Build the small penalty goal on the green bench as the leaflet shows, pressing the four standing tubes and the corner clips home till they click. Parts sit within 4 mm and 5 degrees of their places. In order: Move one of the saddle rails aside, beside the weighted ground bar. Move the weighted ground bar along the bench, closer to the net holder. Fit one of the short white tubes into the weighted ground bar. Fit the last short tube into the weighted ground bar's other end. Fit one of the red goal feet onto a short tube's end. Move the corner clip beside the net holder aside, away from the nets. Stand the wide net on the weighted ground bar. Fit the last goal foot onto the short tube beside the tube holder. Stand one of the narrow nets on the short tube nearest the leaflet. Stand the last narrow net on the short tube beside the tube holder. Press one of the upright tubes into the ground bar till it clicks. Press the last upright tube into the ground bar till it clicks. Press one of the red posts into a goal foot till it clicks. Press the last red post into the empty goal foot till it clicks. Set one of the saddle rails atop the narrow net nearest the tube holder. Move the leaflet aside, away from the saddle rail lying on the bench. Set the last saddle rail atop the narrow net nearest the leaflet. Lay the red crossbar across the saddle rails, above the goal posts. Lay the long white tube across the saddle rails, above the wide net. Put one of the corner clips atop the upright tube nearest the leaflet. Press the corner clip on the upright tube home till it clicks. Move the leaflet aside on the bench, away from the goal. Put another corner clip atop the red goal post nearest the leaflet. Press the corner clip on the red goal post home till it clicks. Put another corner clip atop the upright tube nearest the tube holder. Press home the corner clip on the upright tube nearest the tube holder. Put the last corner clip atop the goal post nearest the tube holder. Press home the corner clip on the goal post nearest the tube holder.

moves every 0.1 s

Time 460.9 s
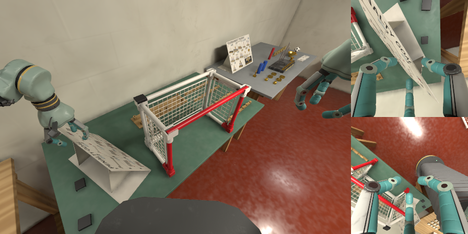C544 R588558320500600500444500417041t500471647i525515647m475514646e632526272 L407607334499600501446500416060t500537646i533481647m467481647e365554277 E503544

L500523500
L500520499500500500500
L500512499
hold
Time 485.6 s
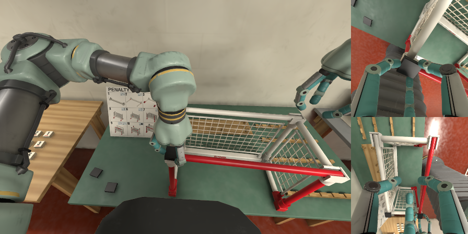C544 R588558320500600500444500417041t500471647i525515647m475514646e632526272 L500592309501600501561499579043t500530646i526485646m474485646e431532324 E503544

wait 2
L499500499t500493498i493504498m508506497
Lt500499500i499500500m501500500
Lt500502500i501499500m499499500
Lt500503500i502499500m498499500
Lt500503500i503499500m497499500
hold
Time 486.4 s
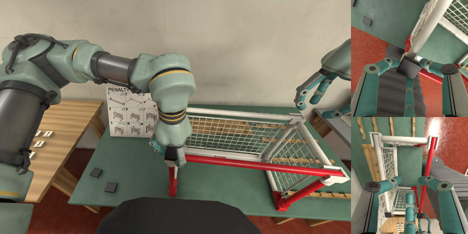C544 R588558320500600500444500417041t500471647i525515647m475514646e632526272 L500593309501600501561499579049t500533647i528484646m472484647e431533324 E503544

Li502499500m498499500
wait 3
L499495498
L499488498
L504485498t500501500
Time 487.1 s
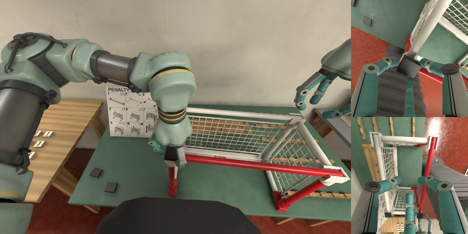C544 R588558320500600500444500417041t500471647i525515647m475514646e632526272 L500592308501600501561499579053t500534647i530483647m470483647e431532324 E503544

L512487497
L518494496
L520500496
L515503496
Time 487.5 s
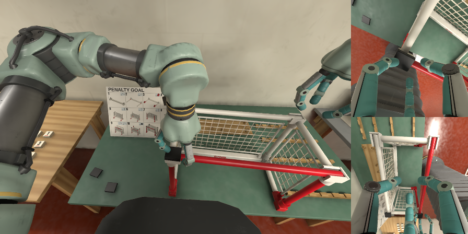C544 R588558320500600500444500417041t500471647i525515647m475514646e632526272 L504589308501600501561499579053t500535647i530483647m470483647e437530324 E503544

L508502497
hold
hold
hold
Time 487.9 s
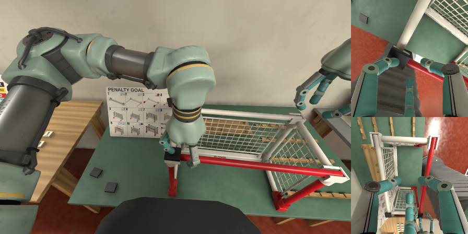C544 R588558320500600500444500417041t500471647i525515647m475514646e631526272 L507590307501600501561499579053t500535647i530483647m470483647e439530324 E503544

hold
L499499499
hold
L499501499
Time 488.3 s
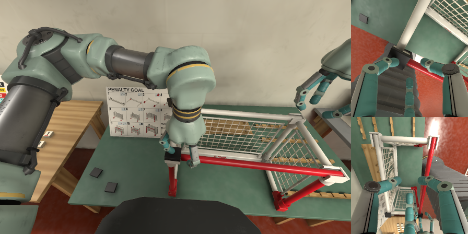C544 R588558320500600500444500417041t500471647i525515647m475514646e632526272 L507590307501600501561499579053t500535647i530483647m470483647e439530324 E503544

L499503499
L499505499
L500506499
L500508499i502498501
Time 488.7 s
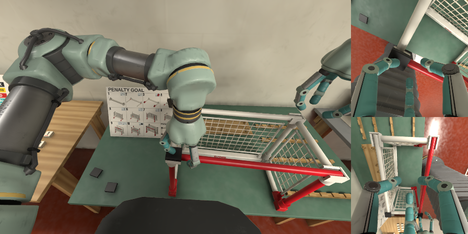C544 R588558320500600500444500417041t500471647i525515647m475514646e632526272 L507590308501600501561499579052t500535647i528484645m470483647e439531325 E503544

L500509499i503498502
L500510499i504497503
L500511499i505496504
L500512499i507495505
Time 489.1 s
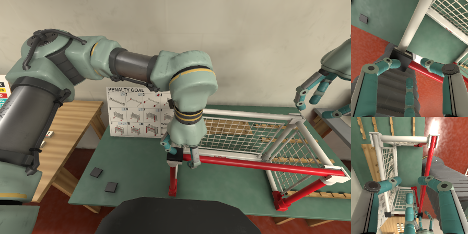C544 R588558320500600500444500417041t500471647i525515647m475514646e632526273 L508591308500600501561499579051t500535647i527485643m470483647e440531325 E503544

L498499499500500499500
Li509494507
Li509494506
Li507496504
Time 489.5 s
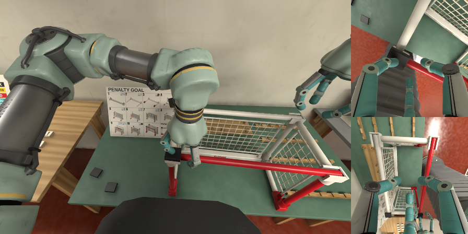C544 R588558320500600500444500417041t500471647i525515647m475514646e631526273 L508590308499600502561499579054t500535647i530482647m470483647e440530324 E503544

hold
hold
hold
Li504498502
Li504498501
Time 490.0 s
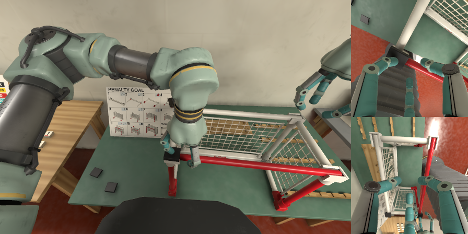C544 R588558320500600500444500417041t500471647i525515647m475514646e631526273 L508590308499600502561499579055t500535647i532482648m470483647e440530325 E503544

L498498499499500498500t500502500i505497501m498499500
L497486499
L488476503499498498500i505497500m498499500
L470471512500495498500i500500499
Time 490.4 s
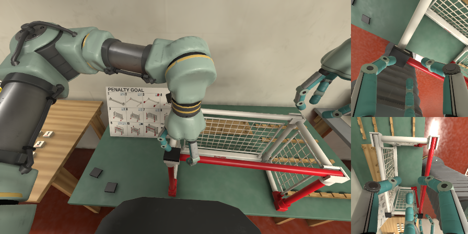C544 R588558320500600500444500417041t500471647i525515647m475514646e631526272 L507587308500600501561499580061t500537647i536479649m468482647e438528323 E503544

L450478519500491499500i497502498
L436490524500488499500i496502499
L431505524500486500500i497502499
L433520522500486500500
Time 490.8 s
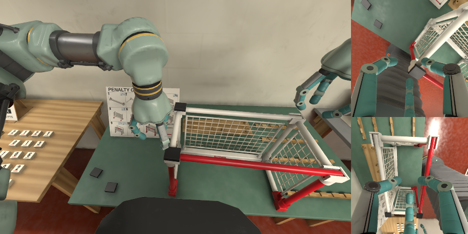C544 R588558320500600500444500417041t500471647i525515647m475514646e632526272 L485583317502600501548498588058t500537647i533481647m468482647e416526318 E503544

L437532518500486500500
L441541515500486500500
L444546513500487500500
L446548511500487500500
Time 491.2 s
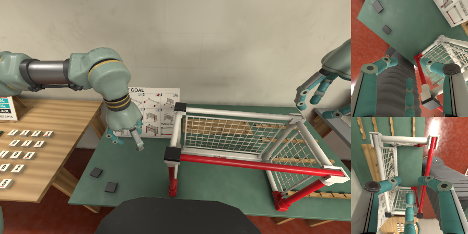C544 R588558320500600500444500417041t500471647i525515647m475514646e632526272 L466595322502600501534499594058t500537647i532482647m468482647e396537310 E503544

L448549510500488500500
L449548508501488500500
L450548508501488500500
L452547506501488500500
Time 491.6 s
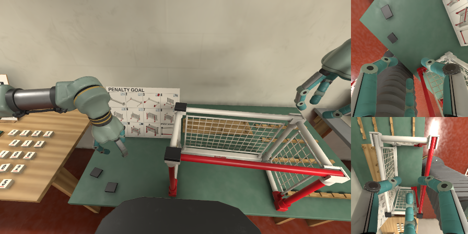C544 R588558320500600500444500417041t500471647i525515647m475514646e632526272 L446615326502600501518499598058t500537647i532482647m468482647e382548300 E503544

L453547506500488500500
L454546505500488500500
L454546505500489501500
L454546505500489501500
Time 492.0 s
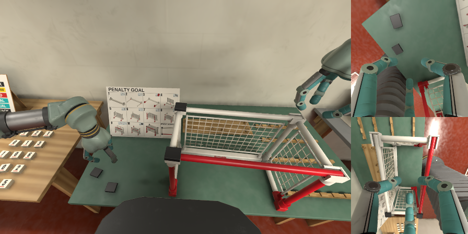C544 R588558320500600500444500417041t500471647i525515647m475514646e632526272 L430632328502600501504499600058t500537647i532482647m468482647e373557290 E503544

L454547505500489500500
L454547505501488500500
L454546505501488500500
L455545505501488500500
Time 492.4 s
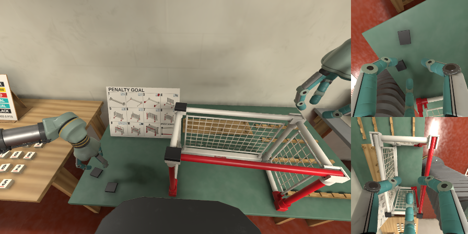C544 R588558320500600500444500417041t500471647i525515647m475514646e632526272 L414649330502600501490500599058t500537647i532482647m468482647e369564282 E503544

L458542505500490500500
L464536504500491500500
L474526502501494500500
L486513501501496500500
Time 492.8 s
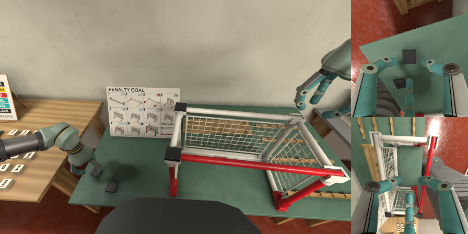C544 R588558320501600500444500417041t500471647i525515647m475514646e632526272 L402662332502600501480500598058t500537647i532482647m468482647e368569279 E503544

hold
L500499500
hold
hold
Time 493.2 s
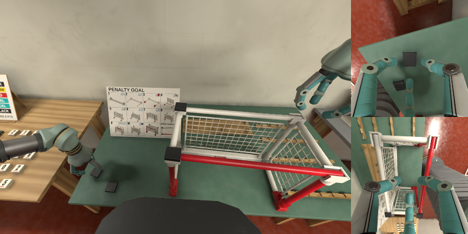C544 R588558320501600500444500417041t500471647i525515647m475514646e632526272 L401662332502600501479499598058t500537647i532482647m468482647e368569278 E503544

hold
hold
L502498498
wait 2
L500498499
hold
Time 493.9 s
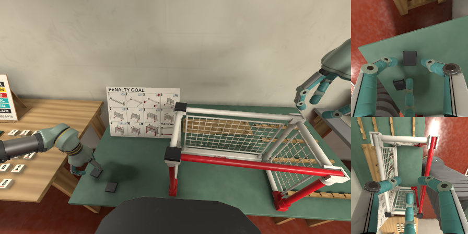C544 R588558320501600500444500417041t500471647i525515647m475514646e632526272 L402662332502600501479499598058t500537647i532482647m468482647e368569278 E503544

hold
L501506500500500501500e504501507
L501514500499500502500
L502522500499499502500
L502525500
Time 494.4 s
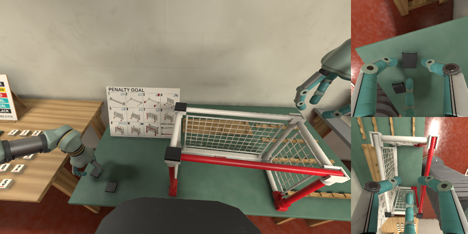C544 R588558320501600500444500417041t500471647i525515647m475514646e632526272 L402666332501600500479500598058t500537647i532482647m468482647e369570281 E503544

L501524499
L501520499500500501500
L500512499
L500505499
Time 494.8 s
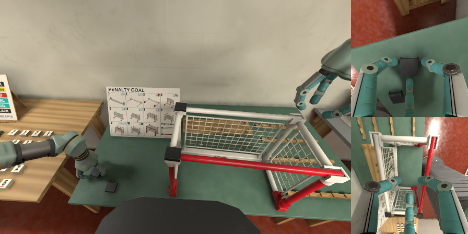C544 R588558320501600500444500417041t500471647i525515647m475514646e632526272 L402674332500600500478500598058t500537647i532482647m468482647e371575283 E503544

hold
hold
Lt500495500i496502500m504502500
Li495503500
Lt500495500m505502500
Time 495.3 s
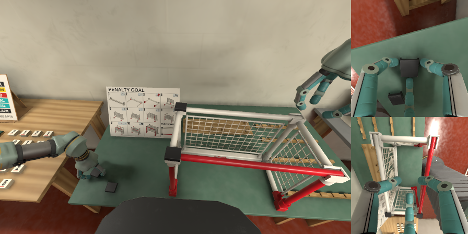C544 R588558320501600500444500417041t500471647i525515647m475514646e632526272 L402674332499600500478500598052t500534647i530483647m470483647e372575283 E503544

Lt500495500i495503500m504502500
Lt500495500i495503500m504502500
Lt500499500i499500500m504503500
Lt500497499i496502499m503502499
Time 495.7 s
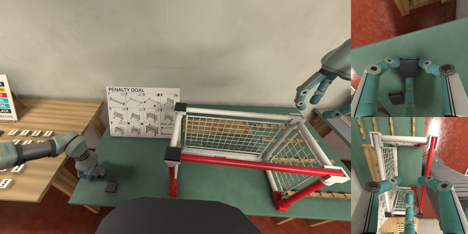C544 R588558320500600500444500417041t500471647i525515647m475514646e632526272 L402674332499600500478500598046t500531647i527484647m474485647e372575283 E503544

Lt500492497i490506496m509505497
Lt500486495i484510493m514508494
Lt500485495i482511492m516509493
hold
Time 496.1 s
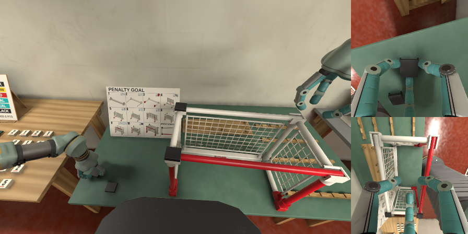C544 R588558320501600500444500417041t500471647i525515647m475514646e632526272 L402674332499600500478500598042t500529646i526484646m475486646e372575283 E503544

hold
L500487499i484512493
L500474499
L500455499
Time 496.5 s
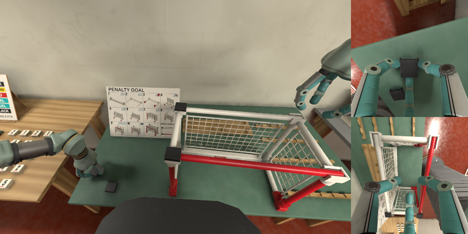C544 R588558320501600500444500417041t500471647i525515647m475514646e632526272 L402669332499600500478500598042t500529646i526484646m476486646e371573282 E503544

L500442499
L501433499
L501429499
L500428499
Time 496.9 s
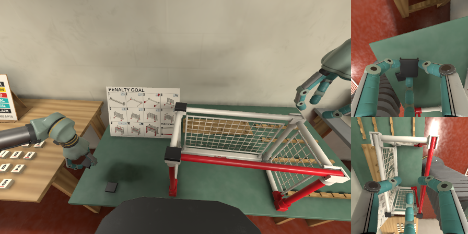C544 R588558320501600500444500417041t500471647i525515647m475514646e632526272 L402650332499600501478499598042t500529646i526484646m476486646e366564277 E503544

L500427499
L500428499e495473494
L501428499e498474496
L500428499e499475497
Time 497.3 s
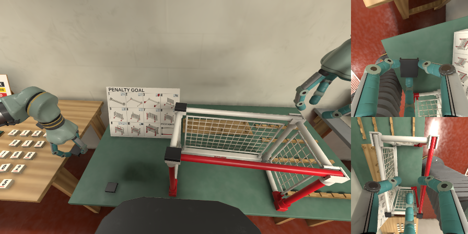C544 R588558320501600500444500417041t500471647i525515647m475514646e632526272 L402625332499600501478499598042t500529646i526484646m476486646e364554273 E503544

L501428499e500476499
L500429499i484513493m515508494
L501432499
L501443499
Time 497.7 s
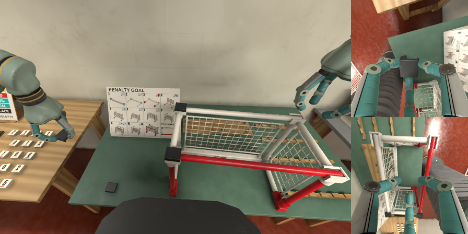C544 R588558320501600500444500417041t500471647i525515647m475514646e632526272 L402597332500600501478499598042t500529646i526485646m476485646e364546273 E503544

L501456499
L500474499
L500487499
hold
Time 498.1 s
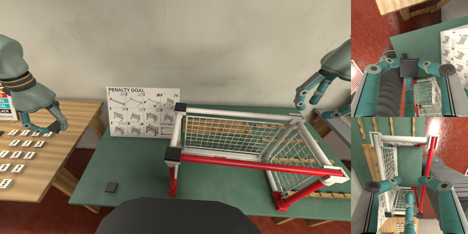C544 R588558320501600500444500417041t500471647i525515647m475514646e632526272 L402588332499600500478500598042t500529646i526485646m476485646e364542274 E503544

hold
hold
B499497499
B498487495
B495473489
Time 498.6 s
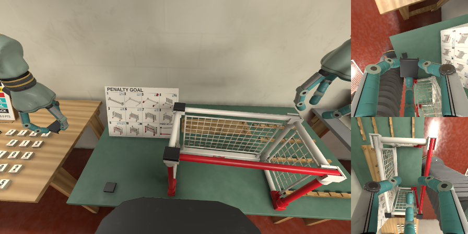C544 R589558320501600500444500417041t500471647i525515647m475514646e633526273 L403589332500600500478500598042t500529646i526485646m476485646e366542273 E503544

B493459483
B491449479
B490442477
Lm513509494 B489441476
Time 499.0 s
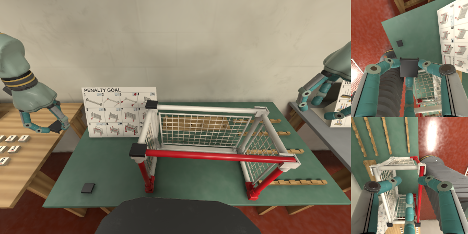C544 R589558320500600500443500418041t500471647i525515647m475514646e629527273 L403588332499600500478500598042t500529646i526485646m476485646e361541273 E503544

B489443477
B490450479
L494501499500500499500 B493460483
B496474489
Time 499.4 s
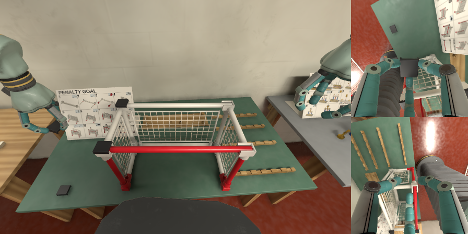C544 R588558320500600500444500417041t500471647i525515647m475514646e628526274 L401588332499600500478500598042t500529647i526485646m476486646e361542274 E503544

B498487495
B499491496
B499483493
B499469488
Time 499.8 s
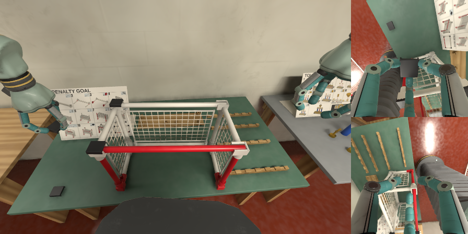C544 R588558320501600499444500417041t500471647i525515647m475514646e634526273 L402590332501600500478500598042t500529647i526485646m476486646e367542273 E503544

B498456483
B497446479
B496441477
B497441477
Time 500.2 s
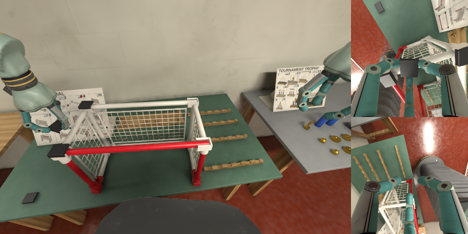C544 R589559320500600500443500418041t500471647i525515647m475514646e628527273 L402588332499600500478500598042t500529647i526485646m476486646e360541273 E503544

B497446479
B497455482
B498466486
Li483513492m513508495 B499478491
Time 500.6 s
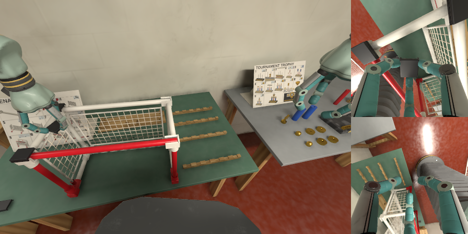C544 R587558320500600500444500417041t500471647i525515647m475514646e629526274 L401588332499600500478500598042t500529647i526485646m476486646e361542273 E503544

hold
hold
hold
hold
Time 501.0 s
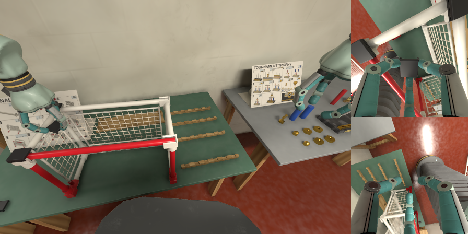C544 R588558320501600500444500417041t500471647i525515647m475514646e633526273 L402589332500600500478500598042t500529647i526485646m476486646e365542273 E503544

hold
hold
hold
hold
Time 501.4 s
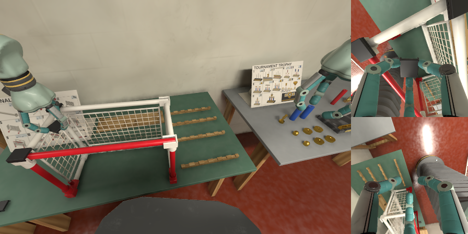C544 R588558320500600500444500417041t500471647i525515647m475514646e632526272 L402588332500600500478500598042t500529647i526485646m476486646e364542274 E503544

hold
hold
L511498505500498500500t501485494m512508495
L525497512500496500500
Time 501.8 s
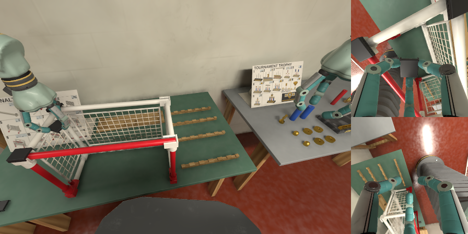C544 R588558320501600500444500417041t500471647i525515647m475514646e633526272 L404588333500600500477500597042t500529646i526485646m476486646e365542274 E503544

L544496521500494500500
L556496527500492500500t501486495i484513492
L564495532500491500500
L567495533500491500500
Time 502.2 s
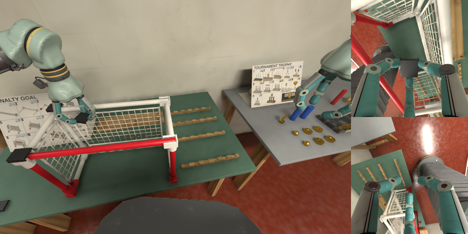C544 R588558320501600500444500417041t500471647i525515647m475514646e632526272 L420587342500600500469500595042t500529646i526485646m476486646e374539289 E503544

L568494533501490500500
L568494533501490500500
L567495533501490500500
L566495533501491499500
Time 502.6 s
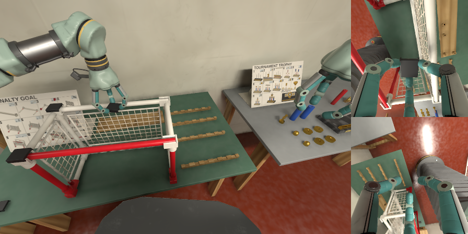C544 R588558320501600500444500417041t500471647i525515647m475514646e632526272 L444586354499600500458500591042t500529646i526485646m476486646e392537307 E503544

L564495532501491499500
L563495531501491499500
L561495530501491500500t501486495m511507496
L560495530501491500500
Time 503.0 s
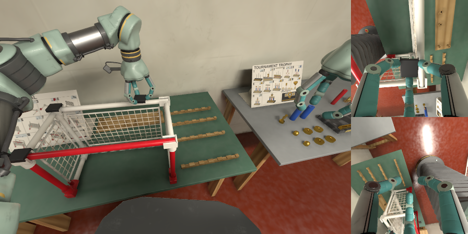C544 R588558320501600500444500417041t500471647i525515647m475514646e632526272 L469585367500600500447500585042t500529646i526485646m476486646e414536319 E503544

L558496529501491500500
L555499527501492499500
L541509520501494499500
L525519512
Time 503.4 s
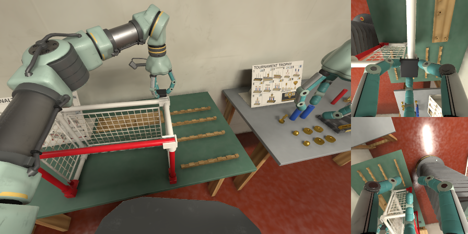C544 R588558320500600500444500417041t500471647i525515647m475514646e631526272 L487586376500600500439500580042t500529646i526485646m476486646e436535325 E503544

L509518505501498500500
hold
hold
hold
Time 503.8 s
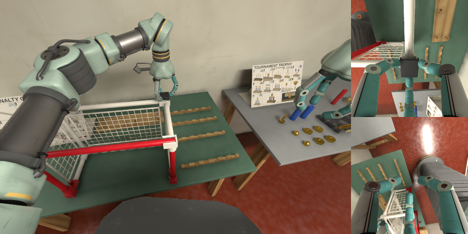C544 R588558319500600500444500417041t500471647i525515647m475514646e632526272 L488590377500600500438500579042t500529646i526485646m476486646e440538326 E503544

hold
hold
hold
L498499498
